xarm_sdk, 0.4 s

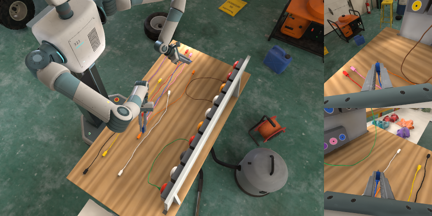R 502 -117 102, 37 -60 -71, -86 -51 -1, 14. L 493 452 123, 53 48 -70, 68 -73 1, 14. Base. Camera 911 -521 1446, -26 38 -89, 85 53 -2
right.set_servo_cartesian([501.6, -117.0, 101.7, -179.2, -44.8, -59.8])
right.set_gripper_position(92)
left.set_servo_cartesian([493.0, 452.1, 122.8, 178.9, -45.3, 43.6])
left.set_gripper_position(92)
base.move(0.0, 0.0, 0.0)

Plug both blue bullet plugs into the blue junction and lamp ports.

right.set_servo_cartesian([531.3, -115.5, 138.7, -179.4, -44.9, -44.0])
right.set_gripper_position(0)
left.set_servo_cartesian([526.6, 353.8, 163.5, 179.8, -45.1, 32.0])
left.set_gripper_position(0)
base.move(0.0, -0.1, 0.0)
